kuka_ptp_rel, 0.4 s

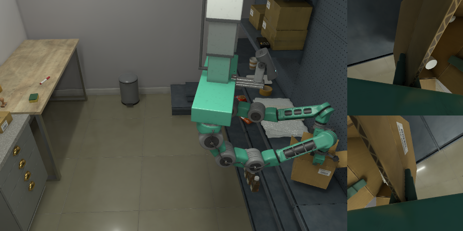R joints -14 31 28 58 136 145 152, 586 -37 1042, 4 24 -97, -17 -95 -25, 4. L joints -7 31 45 35 138 144 125, 599 104 1044, -4 -24 -97, -18 -95 24, 4. Torso joints 340. Base. Camera 69 -1380 2282, -17 78 -60, 98 22 0

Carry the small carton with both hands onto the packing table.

R: PTP_REL {A1 0.01, A2 1.60, A3 4.00, A4 -2.68, A5 -5.43, A6 6.93, A7 -4.94}
R: GRIP(0.3)
L: PTP_REL {A1 -0.01, A2 2.36, A3 3.41, A4 -3.28, A5 -4.39, A6 5.70, A7 -3.92}
L: GRIP(0.0)
